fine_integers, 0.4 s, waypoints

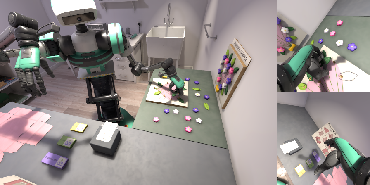R 487 -97 390, 0 0 -100, 100 0 0, 96, tips 15 -12 123, 21 106 124, 4 106 125, -13 107 122, -28 104 102. L 345 532 63, -6 -6 -100, -77 -63 9, 12, tips 18 -28 107, 18 -64 109, 7 -45 64, -10 -43 56, -22 -42 52. Base. Camera 961 198 667, -75 10 -65, 19 98 -7
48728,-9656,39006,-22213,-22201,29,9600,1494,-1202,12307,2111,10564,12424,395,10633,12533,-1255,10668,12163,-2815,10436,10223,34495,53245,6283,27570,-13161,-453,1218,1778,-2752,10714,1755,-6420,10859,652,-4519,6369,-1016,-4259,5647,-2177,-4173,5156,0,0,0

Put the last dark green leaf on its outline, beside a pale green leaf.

48733,-9659,39013,-22215,-22202,16,9600,1492,-1200,12307,2112,10562,12425,393,10631,12533,-1256,10666,12164,-2815,10434,10224,31946,46515,5852,25677,-16456,-677,0,1777,-3348,10413,1896,-5623,10471,653,-4515,6361,-1067,-4224,5682,-2132,-4175,5158,-2,-10,-6
